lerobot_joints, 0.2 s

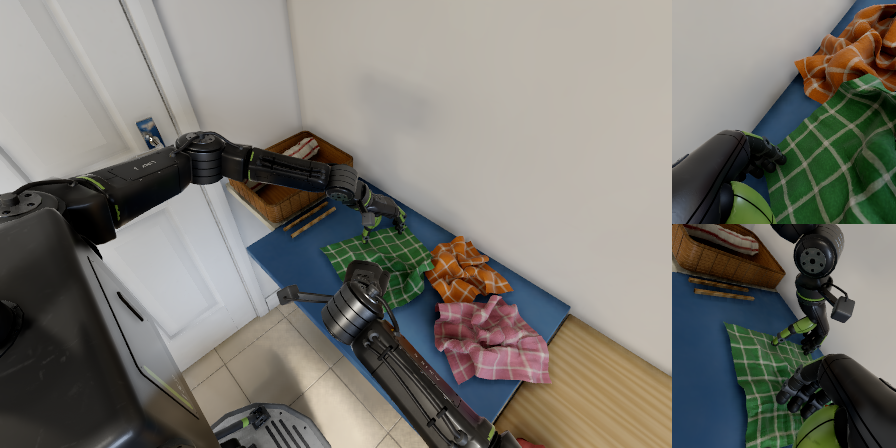R joints 61 37 -80 127 30 -69 56, 408 -14 95, 12 9 -99, 80 58 14, 43, tips 15 18 124, 21 75 125, 4 75 125, -13 76 122, -27 77 110. L joints 74 29 -92 74 57 -44 37, 620 110 20, 0 0 -100, -93 36 0, 85, tips 15 3 124, 21 -96 125, 4 -96 126, -13 -97 122, -27 -96 106. Torso joints 412. Base. Camera 162 -265 669, 44 54 -72, 75 -66 -4
{"right_j1.pos": 61.3, "right_j2.pos": 36.9, "right_j3.pos": -80.4, "right_j4.pos": 127.4, "right_j5.pos": 30.4, "right_j6.pos": -69.2, "right_j7.pos": 56.2, "right_grip.pos": 44, "right_thumb_x.pos": 15.1, "right_thumb_y.pos": 17.6, "right_thumb_z.pos": 124.1, "right_index_x.pos": 21.1, "right_index_y.pos": 75.2, "right_index_z.pos": 125.0, "right_middle_x.pos": 3.9, "right_middle_y.pos": 75.1, "right_middle_z.pos": 125.1, "right_ring_x.pos": -12.7, "right_ring_y.pos": 75.7, "right_ring_z.pos": 121.7, "right_little_x.pos": -27.3, "right_little_y.pos": 77.5, "right_little_z.pos": 109.6, "left_j1.pos": 73.8, "left_j2.pos": 28.6, "left_j3.pos": -92.4, "left_j4.pos": 73.7, "left_j5.pos": 56.9, "left_j6.pos": -44.4, "left_j7.pos": 37.1, "left_grip.pos": 88, "left_thumb_x.pos": 14.8, "left_thumb_y.pos": 3.4, "left_thumb_z.pos": 124.4, "left_index_x.pos": 20.9, "left_index_y.pos": -96.3, "left_index_z.pos": 125.5, "left_middle_x.pos": 3.8, "left_middle_y.pos": -96.4, "left_middle_z.pos": 125.5, "left_ring_x.pos": -12.7, "left_ring_y.pos": -97.1, "left_ring_z.pos": 121.9, "left_little_x.pos": -27.4, "left_little_y.pos": -96.5, "left_little_z.pos": 106.4, "t1.pos": 412.1, "forward.pos": 0.0, "left.pos": 0.0, "turn_left.pos": 0.0}

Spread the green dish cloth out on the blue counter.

{"right_j1.pos": 61.3, "right_j2.pos": 36.9, "right_j3.pos": -80.4, "right_j4.pos": 127.4, "right_j5.pos": 30.4, "right_j6.pos": -69.2, "right_j7.pos": 56.2, "right_grip.pos": 44, "right_thumb_x.pos": 15.3, "right_thumb_y.pos": 17.1, "right_thumb_z.pos": 124.0, "right_index_x.pos": 21.1, "right_index_y.pos": 75.2, "right_index_z.pos": 125.0, "right_middle_x.pos": 4.0, "right_middle_y.pos": 75.1, "right_middle_z.pos": 125.1, "right_ring_x.pos": -12.6, "right_ring_y.pos": 75.8, "right_ring_z.pos": 121.7, "right_little_x.pos": -27.2, "right_little_y.pos": 77.7, "right_little_z.pos": 109.6, "left_j1.pos": 73.0, "left_j2.pos": 28.5, "left_j3.pos": -92.4, "left_j4.pos": 73.2, "left_j5.pos": 56.3, "left_j6.pos": -43.7, "left_j7.pos": 37.2, "left_grip.pos": 88, "left_thumb_x.pos": 14.9, "left_thumb_y.pos": 3.6, "left_thumb_z.pos": 124.3, "left_index_x.pos": 20.9, "left_index_y.pos": -96.5, "left_index_z.pos": 125.5, "left_middle_x.pos": 3.9, "left_middle_y.pos": -96.6, "left_middle_z.pos": 125.5, "left_ring_x.pos": -12.6, "left_ring_y.pos": -97.3, "left_ring_z.pos": 121.9, "left_little_x.pos": -27.6, "left_little_y.pos": -97.6, "left_little_z.pos": 106.2, "t1.pos": 412.1, "forward.pos": 0.0, "left.pos": 0.0, "turn_left.pos": 0.0}
